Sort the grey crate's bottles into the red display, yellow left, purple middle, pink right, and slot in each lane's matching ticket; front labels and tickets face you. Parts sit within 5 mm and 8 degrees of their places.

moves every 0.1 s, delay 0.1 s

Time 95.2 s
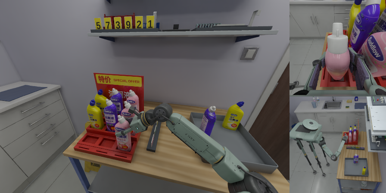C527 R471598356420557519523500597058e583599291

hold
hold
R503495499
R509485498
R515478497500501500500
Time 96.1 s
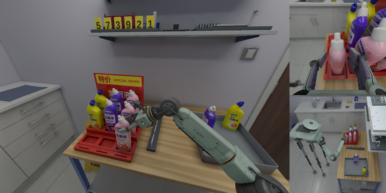C527 R479588354421558521525500597065e586595286

R550486491500511500500
R553490495500514500516
R552495499500516501500
R550499503500518501519
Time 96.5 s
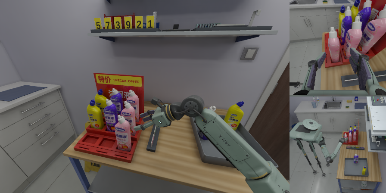C527 R499581350425557533540499592073e593594270

R548502504499519500500
R547505503500519500516
R549508501500519500500
R553510497500519500514
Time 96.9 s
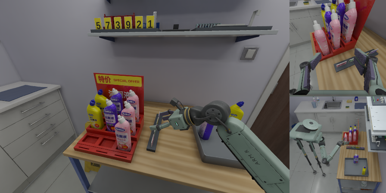C527 R519582352436557551562500578095e596596254

R553510493500519500500
R548508491500517500500
R539506491500513500500
R525504494500508500500e497507482
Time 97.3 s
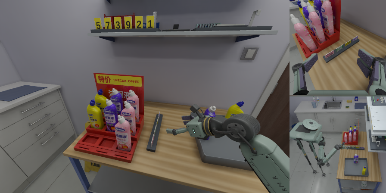C527 R540586349451556567581500559109e596600236

R511502497500504499500e498505494
Re500500499
hold
hold
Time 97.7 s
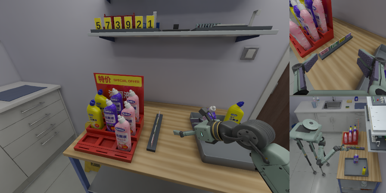C527 R547587348457556570585500553109e595602232

B501498500
B503494500
B505488500
B508481500
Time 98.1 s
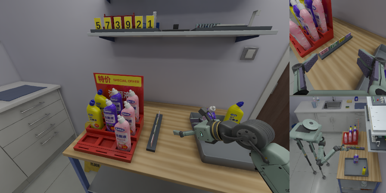C527 R547587348457556570585500553109e595601232

B511474499
B514468499
B516464499
B517461500
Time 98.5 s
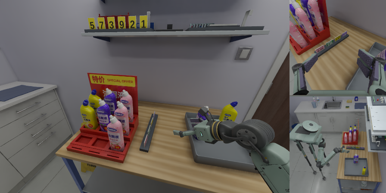C527 R547587348457556570585500553109e595601232

B518459500
B518457499
B519456499
B518458499
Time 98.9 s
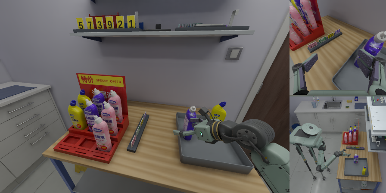C527 R547587348457556570585500553109e595601232

B517460500
B516464500
B514468500
B512473499
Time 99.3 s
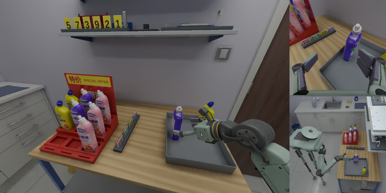C527 R547587348457556570585500553109e597601232

B509478499
B507484500
R500500500 B504492500
hold
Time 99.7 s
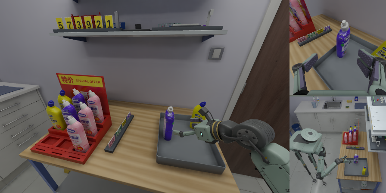C527 R547587348457556570585500553109e594601232

hold
hold
hold
hold
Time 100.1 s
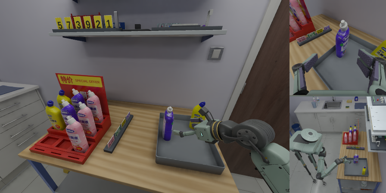C527 R547587348457556570585500553109e595601232

hold
R509497506500504500500
R519495514500509500500
R526494525500513500500
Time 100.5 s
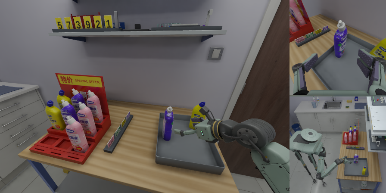C527 R549586349459556572587500549109e595601232

R530494533500516500500
R531495535501518500500
R531495533501519500500
R531495531501519500500
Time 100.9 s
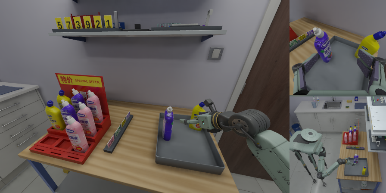C527 R561584362476556579596500529109e597594237

R530495529501518500500
R531494530501519500500
R532493530501519500500
R533491532501519499500
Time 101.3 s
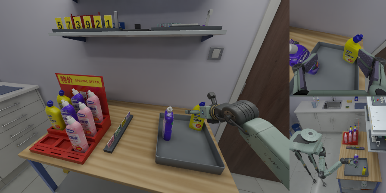C527 R573581375497556583600500504109e598586243

R532491530501517499500
R525492522501514499500
R518495513501511500500
R509498505500507500500
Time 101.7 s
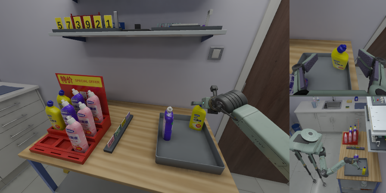C527 R585578385515555582598500482109e597579253

hold
hold
hold
R502515507
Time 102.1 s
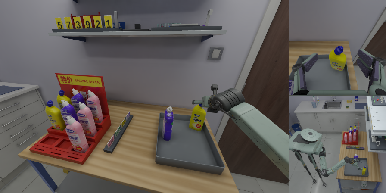C527 R586578386518555581598500478109e597578255

R504530514
R505541520
R505541521
R503536519
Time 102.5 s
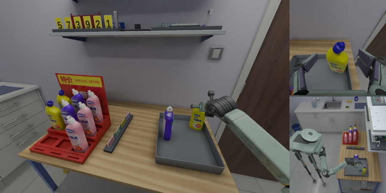C527 R588590392518555581598500478109e597583258

R503529515
R502521511
R502515507
R501509504
